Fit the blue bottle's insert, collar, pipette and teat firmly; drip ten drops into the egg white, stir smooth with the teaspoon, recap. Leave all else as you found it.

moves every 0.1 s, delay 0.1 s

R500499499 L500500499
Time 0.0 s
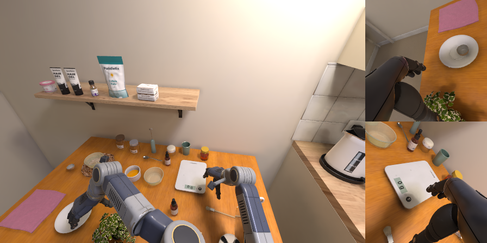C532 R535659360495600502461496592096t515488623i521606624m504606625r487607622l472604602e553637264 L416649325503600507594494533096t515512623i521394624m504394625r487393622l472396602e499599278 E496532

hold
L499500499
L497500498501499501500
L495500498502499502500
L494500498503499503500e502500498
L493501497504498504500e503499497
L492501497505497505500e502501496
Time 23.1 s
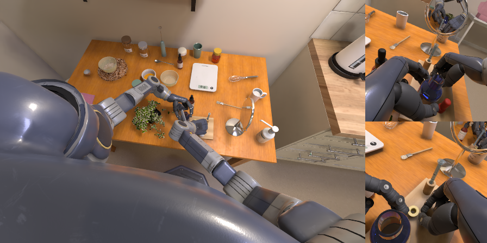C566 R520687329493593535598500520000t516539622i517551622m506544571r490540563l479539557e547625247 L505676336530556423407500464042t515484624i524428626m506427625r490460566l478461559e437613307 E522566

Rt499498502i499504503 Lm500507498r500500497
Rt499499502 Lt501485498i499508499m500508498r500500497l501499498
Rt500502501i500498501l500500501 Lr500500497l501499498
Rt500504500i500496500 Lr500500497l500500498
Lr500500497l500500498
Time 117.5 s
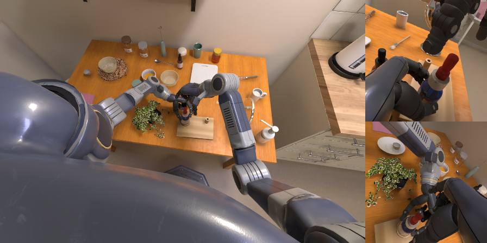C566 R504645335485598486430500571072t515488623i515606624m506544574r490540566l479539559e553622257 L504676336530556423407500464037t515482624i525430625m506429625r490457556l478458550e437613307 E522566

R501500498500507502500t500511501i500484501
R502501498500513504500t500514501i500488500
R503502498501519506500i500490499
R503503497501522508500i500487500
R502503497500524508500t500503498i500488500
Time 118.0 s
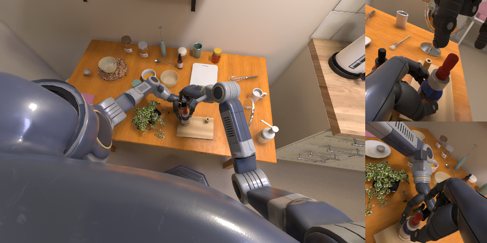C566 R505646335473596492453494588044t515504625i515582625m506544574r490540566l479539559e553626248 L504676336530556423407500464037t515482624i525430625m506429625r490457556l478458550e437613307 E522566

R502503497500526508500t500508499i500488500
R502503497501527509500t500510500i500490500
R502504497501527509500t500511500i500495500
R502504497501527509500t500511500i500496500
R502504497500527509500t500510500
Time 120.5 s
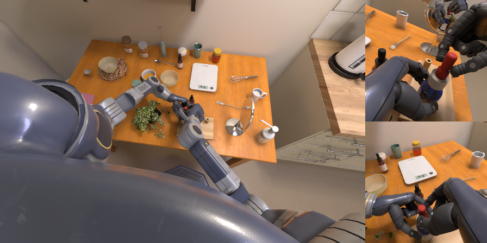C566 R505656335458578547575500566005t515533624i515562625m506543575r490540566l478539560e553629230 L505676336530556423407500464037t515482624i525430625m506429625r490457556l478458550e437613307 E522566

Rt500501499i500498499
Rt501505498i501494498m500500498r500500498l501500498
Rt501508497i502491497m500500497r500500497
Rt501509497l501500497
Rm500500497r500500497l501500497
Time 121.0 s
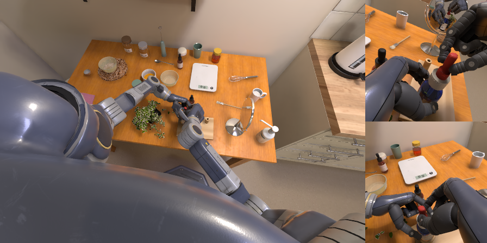C566 R505656335458578547575500566000t515536624i516558625m506544572r490540564l479539558e553629230 L505676336530556423407500464037t515482624i525430625m506429625r490457556l478458550e437613307 E522566

Rt500508498m500500497r500500497
Rm500500497r500500497l500500498
Rt501508498i500493498m500500497r500500497l500500498
R500499499500496500500m500500497l500500498
R501499500500490500500i501492497m500500497r500500497l500501498
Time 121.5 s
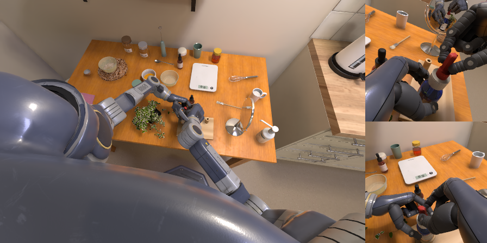C566 R505656335458578547574500567000t515537624i516558625m506544568r491540560l479539554e553629230 L505676336530556423407500464037t515482624i525430625m506429625r490457556l478458550e437613307 E522566

R502498500500484500500t501508497m500500497l500501498
R502498500500480500500
R502497501500479500500t502509497i501492498m500500497r499501499l500501499
R502496502501479500500
R502495501501482500500
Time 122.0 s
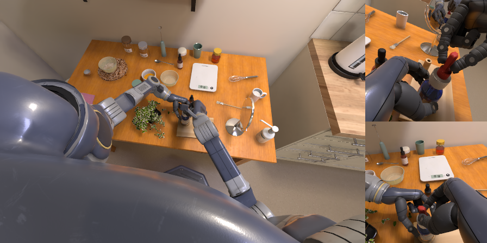C566 R505655335445578530548500588000t515537623i516558625m506544564r490540557l479541552e555629226 L504676336530556423407500464037t515482624i525430625m506429625r490457556l478458550e437613307 E522566

R501495500500486500500m500501499r500501499l500501499
R500496499500491500500
hold
Rr500502499
hold
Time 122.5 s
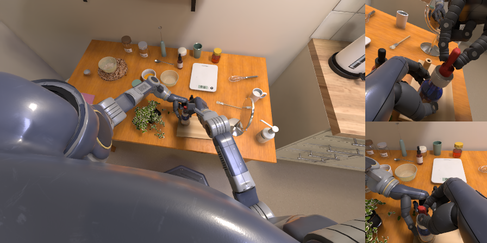C566 R505654335441578520532500595000t515537623i516558625m506545563r490541556l478542551e555629227 L504676336530556423407500464037t515482624i525430625m506429625r490457556l478458550e437613307 E522566

Rt501508498i501493497
Rt502505499i501495498
Rt501504499i500496499m500500501
Ri500497499r500500501l501500501
Rt501503499m500499502r500499502l501499502
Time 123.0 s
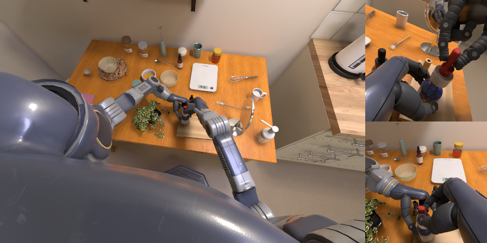C566 R505654335441578520532500595000t516537624i516559625m506545563r490543556l478542551e555629227 L504676336530556423407500464037t515482624i525430625m506429625r490457556l478458550e437613307 E522566

Rm500499503r500499503
Rt501502499i501497499m500499503l500499502
Ri500497499m500500503r500499502l500499502
hold
Ri500497500m500500502r500500502
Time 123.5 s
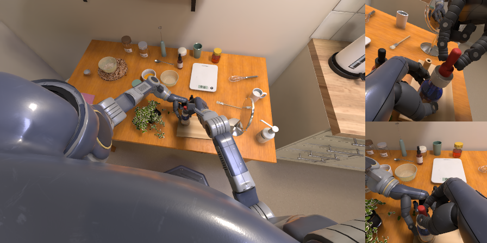C566 R505654335441578520532500595001t516535624i516560625m506544567r490541559l478540554e555629227 L504676336530556423407500464037t515482624i525430625m506429625r490457556l478458550e437613307 E522566

Rl500500501
Rr500500501
Rt500503500m500500501
hold
hold
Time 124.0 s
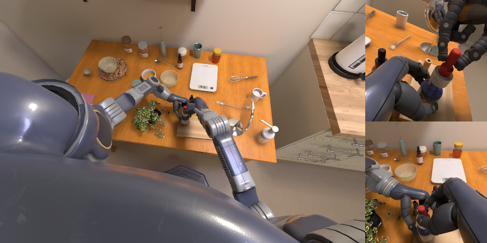C566 R505654335441578520532500595002t515535624i516560626m506544568r490541561l478540555e555629227 L504676336530556423407500464037t515482624i525430625m506429625r490457556l478458550e437613307 E522566

hold
hold
hold
Rt501505499i501495499
hold
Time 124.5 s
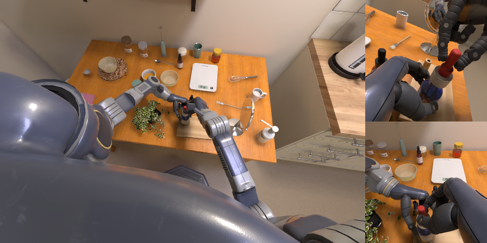C566 R505654335441578520532500595002t515535625i516560626m506544569r490541561l478540555e555629227 L504676336530556423407500464037t515482624i525430625m506429625r490457556l478458550e437613307 E522566

hold
hold
hold
hold
hold
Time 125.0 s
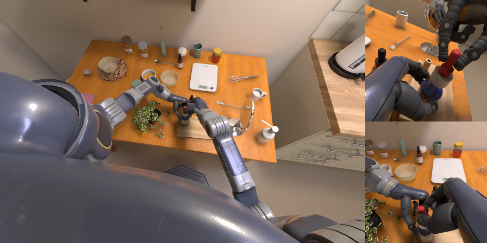C566 R505654335441578520532500595001t515536625i516559626m506544569r490541561l478540555e555629227 L504676336530556423407500464037t515482624i525430625m506429625r490457556l478458550e437613307 E522566

hold
hold
hold
Ri500496499
Rt500504499
Rr500500501l501500501
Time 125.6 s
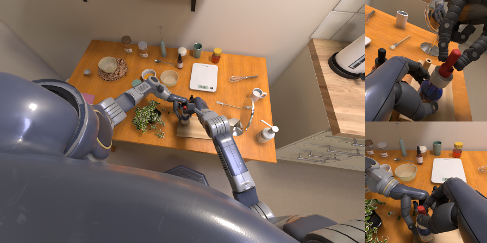C566 R505654335441578520532500595001t515536625i516559626m506544569r490541561l478540555e555629227 L504676336530556423407500464037t515482624i525430625m506429625r490457556l478458550e437613307 E522566

Rm500500501
hold
hold
Rt501503499i500497499
hold
hold
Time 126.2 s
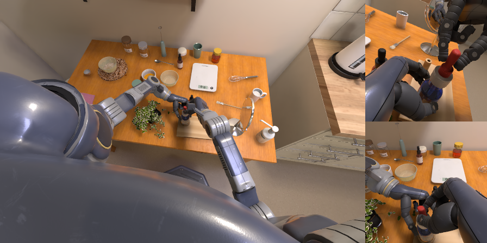C566 R505654335441578520532500595001t515535625i516559626m507544570r490541562l479540556e555629227 L504676336530556423407500464037t515482624i525430625m506429625r490457556l478458550e437613307 E522566

hold
hold
R500492499m500500501
R500484499
R500476499
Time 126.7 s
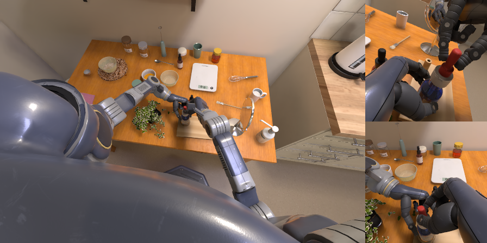C566 R505652335441578520532500595001t515535625i516559626m507544570r490541562l479540556e555629227 L504676336530556423407500464037t515482624i525430625m506429625r490457556l478458550e437613307 E522566

R501469499
R501466499
R500466499
R499468499
R497471502500501500500
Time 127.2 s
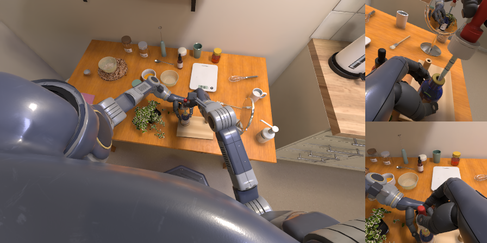C566 R505634335441578520532500595001t515535625i516559626m507544571r490541562l479540556e553628233 L504676336530556423407500464037t515482624i525430625m506429625r490457556l478458550e437613307 E522566

R491476508500503500500
R484479513500505500500
R481480516500506500500
R481480517500506500500
R485484514501505500500
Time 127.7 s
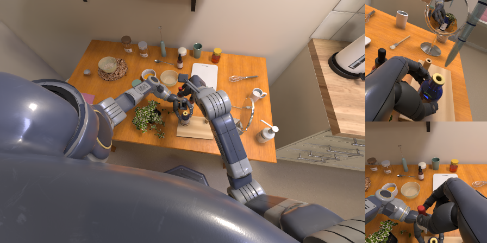C566 R499623341442578524538500592001t515535625i516559626m507544571r490541562l479540556e549626245 L504676336530556423407500464037t515482624i525430625m506429625r490457556l478458550e437613307 E522566

R490489509501504500500
R495494503
hold
hold
hold
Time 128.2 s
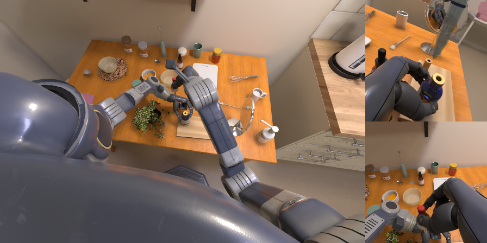C566 R494618346444578528544500590001t515535625i516559626m507544571r490541562l479540556e545624252 L505676336530556423407500464037t515482624i525430625m506429625r490457556l478458550e437613307 E522566

hold
R500500499
L501499497 B501501500
L503499496 B502502501
L504499495 B502503502
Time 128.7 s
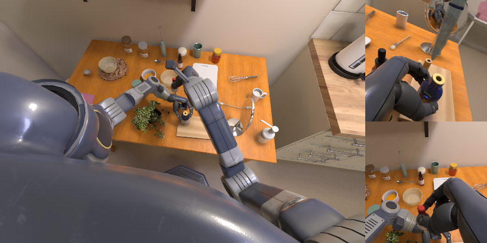C566 R494618346444578528544500590001t515535625i516559626m507544571r490541562l479540556e545624252 L505676336530556423407500464037t515482624i525430625m506429625r490457556l478458550e437613307 E522566

L504499494 B503504502
L504499493500501500500 B504504502
L506500492 B505505503
L507500491500501500500 B505506504
L507499490 B506507504
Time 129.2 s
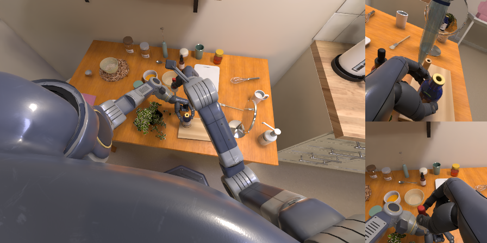C566 R494618346444578528544500590001t515535625i516559626m507544571r490541562l479540556e545624252 L507676333529556422406500465037t515482624i525430625m506429625r490457556l478458550e437615305 E522566

L508499489500501500500 B507508504
L509499488 B508509504
L509500488500501500500 B508509505
L510499487 B508509506
L510499486500501500500 B509510506
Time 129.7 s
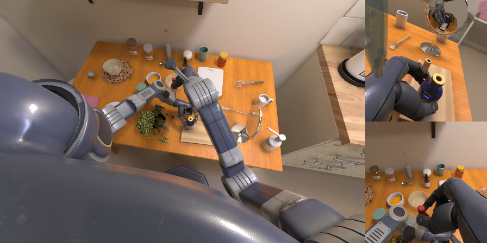C566 R494618346444578528544500590001t515535625i516559626m507544571r490541562l479540556e545624252 L511676328528556422406500466037t515482624i525430625m506429625r490457556l478458550e437617301 E522566

L511499485500501500500 B510511505
L511500485500501500500 B510511506
L511500485500502500500e500502496 B510512507
L511499484e500502497 B510512507
L511499484500501499500 B510512506
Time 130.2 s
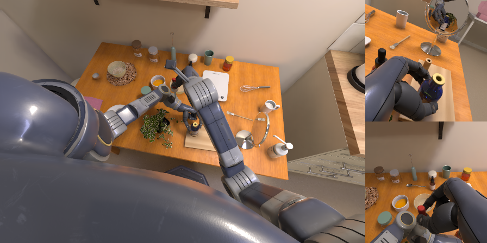C566 R494618346444578528544500590001t515535625i516559626m507544571r490541562l479540556e545624252 L517676320526556421405500469037t515482624i525430625m506429625r490457556l478458550e437619298 E522566

L512500483500501500500 B511512506
L512500483500501500500 B511513507
L512499484500502500500 B511513507
Rt499503499r500499501l500500501 L511499484 B511512507
L511500483500501500500 B511512507
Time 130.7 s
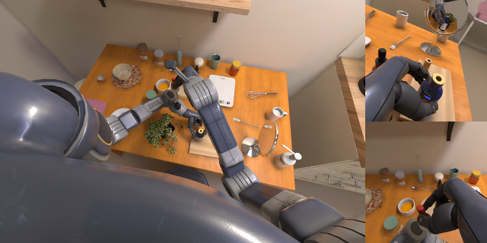C566 R494618346444578528544500590001t516535625i516559626m507544571r490541562l479540556e545624252 L523676312524556421404500471037t515482624i525430625m506429625r490457556l478458550e438621294 E522566

L511500483500501500500 B511512506
L511500484500501500500 B510512506
L511500485500501500500 B510512507
L510499484e501501498 B510511506
L509500485500501500500e501501498 B509511506
